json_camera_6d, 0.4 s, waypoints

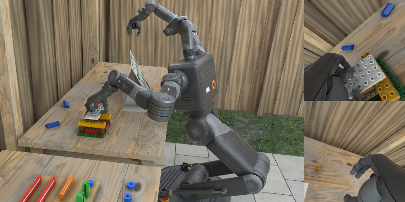R -121 -453 2049, -7 92 38, -88 -23 42, 44, tips 15 17 124, 24 76 125, 6 76 126, -10 40 66, -22 40 59. L -269 62 1475, -7 92 38, 99 11 -9, 20, tips 16 -23 106, 17 -70 108, 6 -45 63, -10 -43 56, -22 -42 51. Base. Camera 724, 6 -92 -38
{"right": {"position": [-0.121, -0.453, 2.049], "rotation": [-0.472, 0.306, -0.827, -0.879, -0.234, 0.415], "gripper": 0.044, "thumb": [0.015, 0.017, 0.124], "index": [0.024, 0.076, 0.125], "middle": [0.006, 0.076, 0.126], "ring": [-0.010, 0.040, 0.066], "little": [-0.022, 0.040, 0.059]}, "left": {"position": [-0.269, 0.062, 1.475], "rotation": [0.127, -0.373, 0.919, 0.990, 0.111, -0.091], "gripper": 0.020, "thumb": [0.016, -0.023, 0.106], "index": [0.017, -0.070, 0.108], "middle": [0.006, -0.045, 0.063], "ring": [-0.010, -0.043, 0.056], "little": [-0.022, -0.042, 0.051]}, "base": [0.000, 0.000, 0.000]}

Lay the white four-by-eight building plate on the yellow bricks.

{"right": {"position": [-0.121, -0.453, 2.049], "rotation": [-0.473, 0.307, -0.826, -0.878, -0.237, 0.415], "gripper": 0.044, "thumb": [0.015, 0.017, 0.124], "index": [0.024, 0.076, 0.125], "middle": [0.006, 0.076, 0.126], "ring": [-0.010, 0.040, 0.066], "little": [-0.021, 0.039, 0.059]}, "left": {"position": [-0.269, 0.068, 1.474], "rotation": [0.117, -0.371, 0.921, 0.991, 0.106, -0.083], "gripper": 0.005, "thumb": [0.016, -0.028, 0.104], "index": [0.018, -0.063, 0.105], "middle": [0.006, -0.045, 0.063], "ring": [-0.010, -0.043, 0.056], "little": [-0.021, -0.041, 0.051]}, "base": [0.000, 0.000, 0.000]}
